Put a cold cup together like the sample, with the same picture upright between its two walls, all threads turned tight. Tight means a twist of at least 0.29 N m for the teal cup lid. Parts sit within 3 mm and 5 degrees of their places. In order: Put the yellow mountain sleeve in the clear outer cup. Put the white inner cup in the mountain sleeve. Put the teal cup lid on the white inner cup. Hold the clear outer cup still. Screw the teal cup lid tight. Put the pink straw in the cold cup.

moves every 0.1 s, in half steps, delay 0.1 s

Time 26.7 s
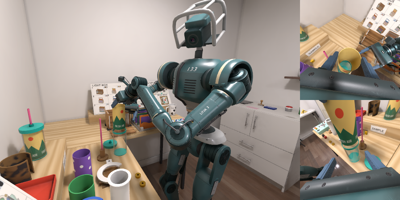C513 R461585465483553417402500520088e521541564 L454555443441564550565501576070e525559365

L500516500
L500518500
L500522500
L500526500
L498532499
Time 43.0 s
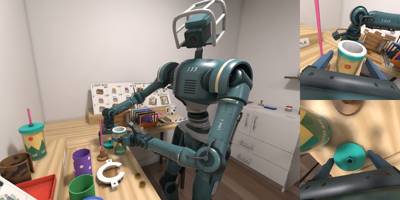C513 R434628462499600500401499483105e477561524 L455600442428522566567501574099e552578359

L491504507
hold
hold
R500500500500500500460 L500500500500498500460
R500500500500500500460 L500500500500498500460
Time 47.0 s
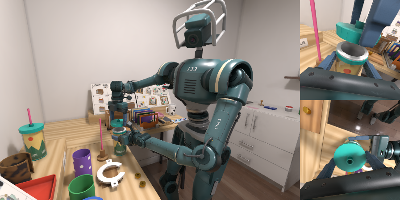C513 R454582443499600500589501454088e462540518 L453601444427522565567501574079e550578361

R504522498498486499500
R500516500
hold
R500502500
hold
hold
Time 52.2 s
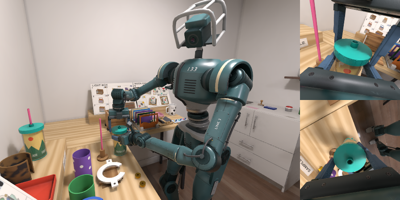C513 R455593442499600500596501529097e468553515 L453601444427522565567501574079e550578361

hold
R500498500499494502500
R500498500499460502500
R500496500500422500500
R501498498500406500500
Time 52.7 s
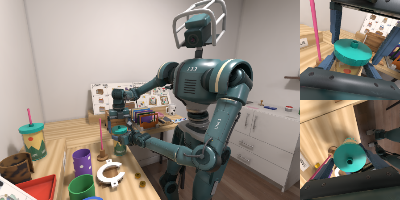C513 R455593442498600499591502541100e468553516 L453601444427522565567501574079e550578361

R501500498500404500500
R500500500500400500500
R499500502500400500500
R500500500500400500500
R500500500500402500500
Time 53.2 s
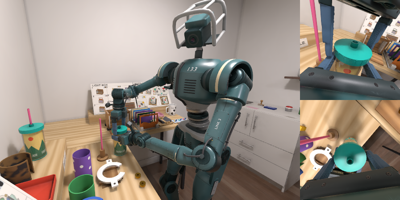C513 R455592442499600499514501599100e466548517 L453601444427522565567501574079e550578361

R499500502500404500500
R500500500500402500500
R500500500500400500500
R500500500500402500500
R500498500500402500500
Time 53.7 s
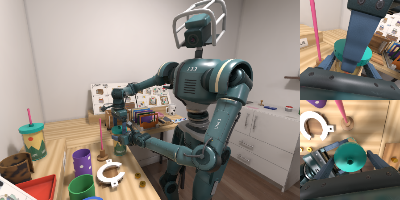C513 R455592442499600499436500577100e464544518 L453601444427522565567501574079e550578361

R500500500500402500500
R498500499500402500500
R500500500500400500500
R498498499500402500500
R498498499500404500500
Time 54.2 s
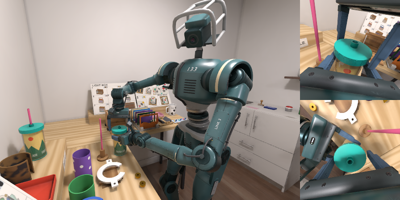C513 R455592442500600499401499485100e463540518 L453601444427522565567501574079e550578361

R499498497500404500500
R501500498500402500500
R500500500500402500500
R500500500500402500500
R500500500500402500500e494482499
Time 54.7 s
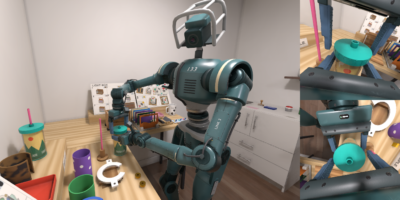C513 R455592442500600500452499412100e461537518 L453601444427522565567501574079e550578361

R500500500500408500500
R500500500500444500500
R500500500500480500460
R500500500500498500460
R500500500500500500460
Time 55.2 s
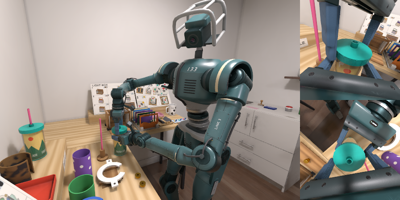C513 R455592442499600500503500400097e460534518 L453601444427522565567501574079e550578361

R501500498500500500460
R501500498500508500490
R501502498498542499490
R501502498498578499490
R501502498500596500500
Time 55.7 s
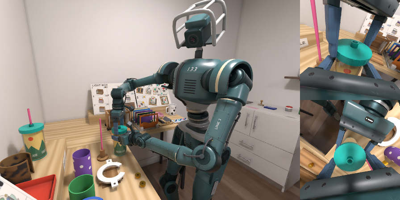C513 R455592443500600500482500402089e461535518 L453601444427522565567501574079e550578361

R501502498500600500500
R501502498498600499500 L499500502
R501502498498600499500
R501504498500600500500
R503504499500598500500
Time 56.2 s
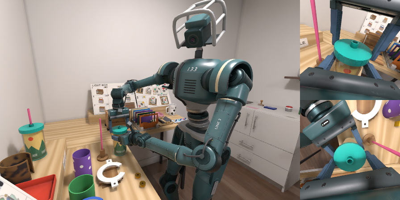C513 R455592443500600500411500455089e462538518 L453601444427522565567501575079e550578361

R502504501500600500500
R500504500498600499500
R501504498500600500500
R501504498500600500500
R500504500500600500500
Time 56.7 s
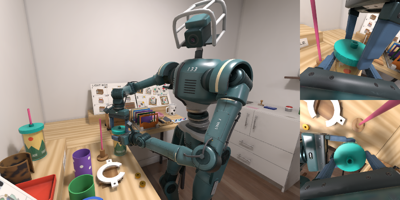C513 R455592443499600499407500536089e463542518 L453601444427522565567501574079e550578361

R500504500500600500500
R500504500500600500500
R500504500500600500500
R500504500500600500500
R500504500500602500500
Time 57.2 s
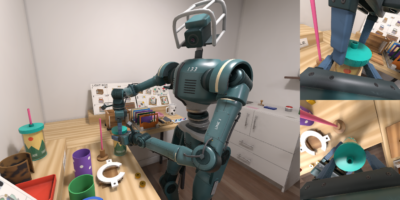C513 R455592442499600499481501598089e465546518 L453601444427522565567501574079e550578361

R500504500500600500500
R500504500500596500500
R500504500500578500500
R500504500500560500500
R500504500500550500500
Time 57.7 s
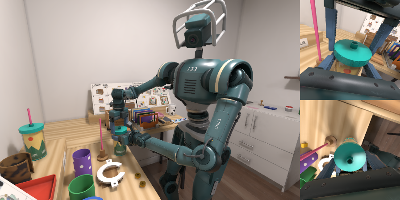C513 R455593442499600499559501581089e466550517 L453601444427522565567501574079e550578361

R500504500500544500500
R500504500500530500500
hold
hold
R498504499500508500513 L497500501500494500520
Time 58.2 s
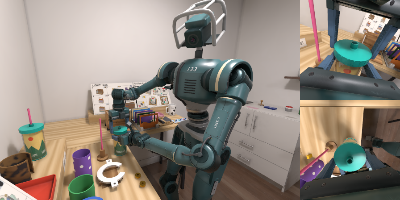C513 R456593442499600499576501565089e467552516 L453601444429522567569501573079e548576359

hold
hold
hold
hold
hold
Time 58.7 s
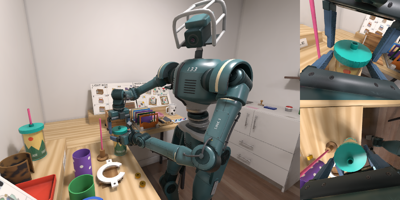C513 R455593442499600499577501563102e467552516 L453600444428522565567501574099e550578361

hold
hold
R499486502 L508496491
R499472502e492484502 L521492480
R498450511499496502500e483460513 L539484465
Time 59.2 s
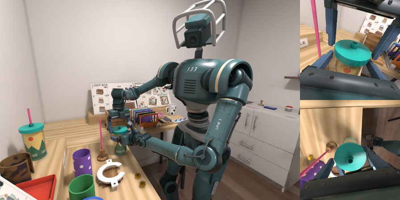C513 R455592442499600500578501563102e467552516 L453600444427522565567501574099e551578361

R495438525499488502496e481442528 L551476453500500500496
R489454558500474500500e499444557 L553466445499498497500
R484484586503462499497e523456583 L540452447497494494484
R480500602502456501500 L508434463494490487500
R478504605501452503497 L474422478490484482481
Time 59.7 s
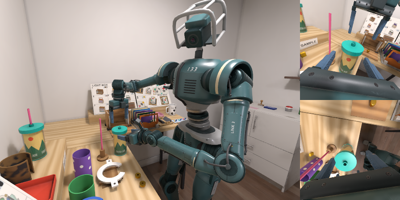C513 R453581454498600500565501576095e467539528 L465592431426525563565500576086e565578350

R479508606502450504500 L454426487487482479500
R479508606502446504495 L449438489485480478481
R482506603502438508500 L448454490487480479500
R483506597501430514495 L449472491487478479480
R489508577498422520500 L448492490485478478500
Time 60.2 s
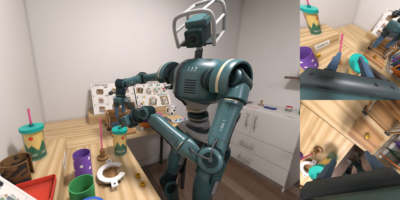C513 R447583485492600499514502599083e482524552 L453574426424547545549498587049e552578359

R497510556495418525495 L448504490485480478487
R505510524489418531500 L458508492488484481500
R513506494480420535496 L471506494491488488500
R522504462469426537500e551450516 L483502497495492493500
R528504440463432536496 L494500499
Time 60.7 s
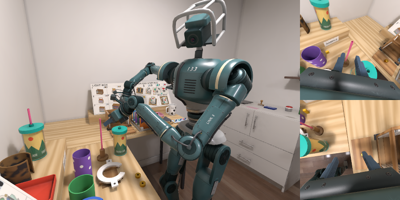C513 R448586494475595479448505585073e500504563 L443575425427563528536500593031e537572368

R524500442467450529500 L500500500500500500500
R520500454474466520500
R517500459478474515500
R516500461479476513500
R518500462480476511500
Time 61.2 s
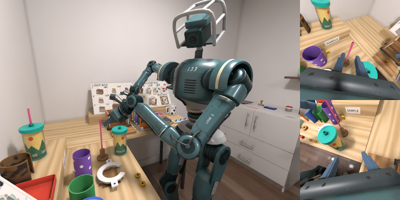C513 R454586481471577443415507553069e504500564 L442575424428564527535500594031e536571368

R518500464481478512497
R516498468483480513500
R515498467483480513500
R515498467481478512500
R515498470482480510500
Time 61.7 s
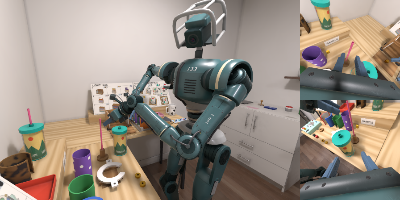C513 R459586471477561424405504532066e504507565 L442575424428564527535500594031e536571368

R514498471485484510500
R511498481491488507500
R505498491
hold
hold
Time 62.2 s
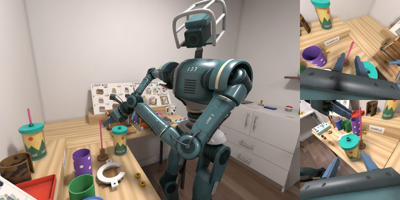C513 R461585466482553417402501521066e505515565 L442575424428564527535500594031e536571368

hold
hold
R502500501
R502502501
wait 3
L492508502
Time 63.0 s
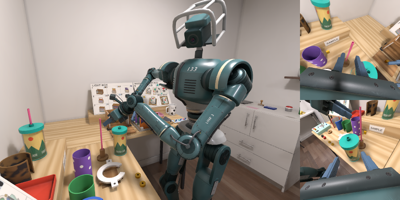C513 R462585466482553417402501522066e505515565 L442575424428564527535500594031e536571368

L483516506500500500497
L471524511
L463530515
L463530515500500500497
L468526511
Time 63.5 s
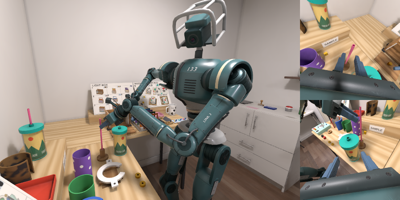C513 R462585466482553417402501522066e505515565 L435581427428564527535500594025e533571372

L474520508499500502497
L482516508
L491508504500500500497
hold
hold
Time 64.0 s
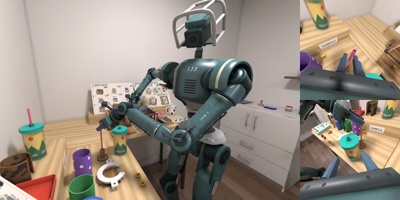C513 R462586466482553417402501522066e505515565 L430585429428564527535501594019e531569375

L500500500502498501497
hold
L500500500500500500497
hold
L500500500500500500497
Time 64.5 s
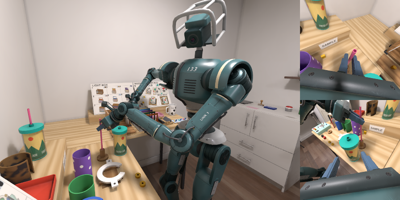C513 R462585466482553417402501522066e505515565 L430585429428564526534500594013e531570375

hold
L500500500500500500497
hold
hold
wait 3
L500490500
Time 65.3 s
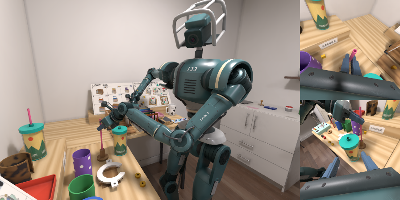C513 R462585466482553417402501522066e505515565 L430585429428564526534500594007e531569375

L500476500
L500460500
L500446500e475470479
L500434500e470462476
L500424500
